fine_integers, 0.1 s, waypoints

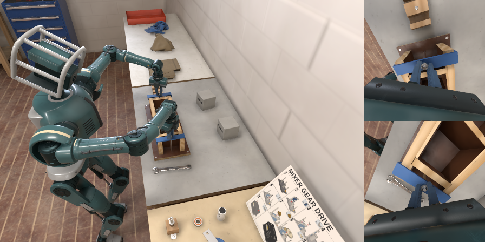R 489 56 137, 0 0 -100, 52 85 0, 16. L 420 455 136, -1 0 -100, 96 -29 -1, 16. Base. Camera 499 -833 1065, 4 73 -68, 100 -5 1
48888,5634,13655,-8475,-30230,14,1619,41963,45457,13619,-25215,-18624,62,1624,0,0,0

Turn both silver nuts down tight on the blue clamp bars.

48800,5589,13712,-15669,-27191,71,0,42062,45449,13619,-29025,-11813,53,3,-17,39,-2
